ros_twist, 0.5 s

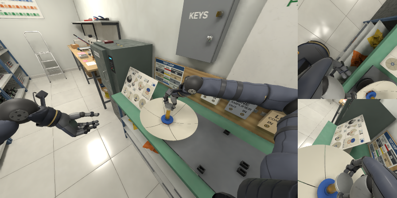R 525 -276 1079, 2 1 -100, 99 10 2, 46, tips 16 15 124, 24 76 125, 6 76 125, -10 43 56, -22 42 51. L 498 118 1117, 22 -93 -29, -5 -31 95, 41, tips 15 -19 125, 23 -75 126, 7 -75 125, -10 -40 66, -21 -39 60. Base. Camera 133 -26 1469, 76 -24 -61, -30 -95 0

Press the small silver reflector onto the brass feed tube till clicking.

right_twist: {linear: {x: -0.001, y: 0.000, z: -0.023}, angular: {x: 0.00, y: 0.00, z: 0.00}}
right_gripper: {position: 0.030}
right_thumb: {thumb_x: 0.001, thumb_y: 0.024, thumb_z: -0.009}
right_index: {index_x: -0.002, index_y: -0.010, index_z: -0.004}
right_middle: {middle_x: -0.002, middle_y: -0.011, middle_z: -0.004}
right_ring: {ring_x: 0.000, ring_y: 0.000, ring_z: 0.000}
right_little: {little_x: 0.000, little_y: 0.000, little_z: 0.000}
left_twist: {linear: {x: -0.001, y: 0.000, z: -0.001}, angular: {x: 0.01, y: 0.01, z: 0.00}}
left_gripper: {position: 0.041}
left_thumb: {thumb_x: 0.000, thumb_y: 0.000, thumb_z: 0.000}
left_index: {index_x: 0.000, index_y: 0.000, index_z: 0.000}
left_middle: {middle_x: 0.000, middle_y: 0.000, middle_z: 0.000}
left_ring: {ring_x: 0.000, ring_y: 0.000, ring_z: 0.000}
left_little: {little_x: 0.000, little_y: 0.000, little_z: 0.000}
cmd_vel: {linear: {x: 0.000, y: 0.000}, angular: {z: 0.000}}
